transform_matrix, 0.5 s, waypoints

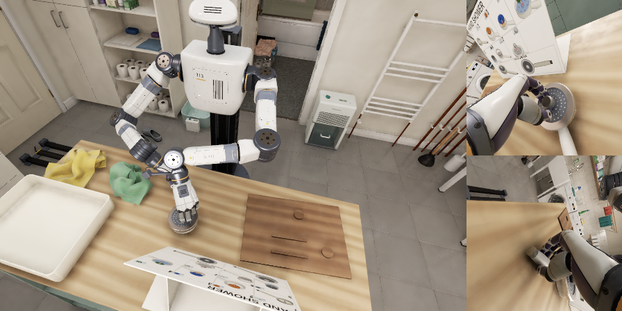R 500 -22 18, 34 25 -90, -40 91 10, 22, tips 16 27 124, 21 63 125, 4 65 126, -13 62 122, -27 61 109. L 628 55 58, 0 0 -100, -81 -59 0, 23, tips 15 -28 125, 24 -69 126, 6 -63 126, -10 -41 66, -21 -39 60. Base. Camera 1016 312 845, -67 -15 -73, -25 97 4
right matrix: -0.849 -0.400 0.345 0.500 -0.328 0.911 0.250 -0.022 -0.414 0.099 -0.905 0.018; gripper: 0.022; thumb: 0.016 0.027 0.124; index: 0.021 0.063 0.125; middle: 0.004 0.065 0.126; ring: -0.013 0.062 0.122; little: -0.027 0.061 0.109
left matrix: 0.593 -0.805 -0.004 0.628 -0.805 -0.593 -0.002 0.055 0.000 0.004 -1.000 0.058; gripper: 0.023; thumb: 0.015 -0.028 0.125; index: 0.024 -0.069 0.126; middle: 0.006 -0.063 0.126; ring: -0.010 -0.041 0.066; little: -0.021 -0.039 0.060
base: 0.000 0.000 0.000

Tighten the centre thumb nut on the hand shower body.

right matrix: -0.852 -0.395 0.344 0.500 -0.324 0.914 0.246 -0.022 -0.412 0.098 -0.906 0.017; gripper: 0.007; thumb: 0.019 0.046 0.119; index: 0.020 0.057 0.123; middle: 0.004 0.059 0.124; ring: -0.012 0.057 0.120
left matrix: -0.351 -0.936 -0.002 0.628 -0.936 0.351 -0.003 0.055 0.004 0.001 -1.000 0.058; gripper: 0.000; thumb: 0.018 -0.052 0.117; index: 0.022 -0.053 0.121; middle: 0.005 -0.050 0.120; ring: -0.010 -0.041 0.062; little: -0.020 -0.039 0.056
